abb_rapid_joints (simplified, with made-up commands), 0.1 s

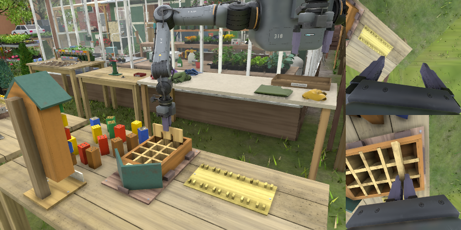R joints 71 107 -121 107 -41 -8 26, 156 -583 154, 0 0 -100, -87 50 0, 10. L joints 143 4 -110 117 -50 40 -152, 318 -40 527, 0 0 -100, 0 100 0, 94. Torso joints 734. Base. Camera 1220 -489 657, -92 -5 -38, -4 100 -5
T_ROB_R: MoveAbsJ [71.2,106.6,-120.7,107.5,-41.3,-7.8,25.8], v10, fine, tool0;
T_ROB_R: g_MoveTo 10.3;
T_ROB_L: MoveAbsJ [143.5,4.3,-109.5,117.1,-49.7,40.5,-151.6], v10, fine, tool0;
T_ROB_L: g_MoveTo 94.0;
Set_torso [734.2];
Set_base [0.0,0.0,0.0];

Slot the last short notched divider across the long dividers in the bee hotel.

T_ROB_R: MoveAbsJ [71.2,106.1,-121.0,107.2,-41.0,-7.7,26.0], v20, fine, tool0;
T_ROB_R: g_MoveTo 0.3;
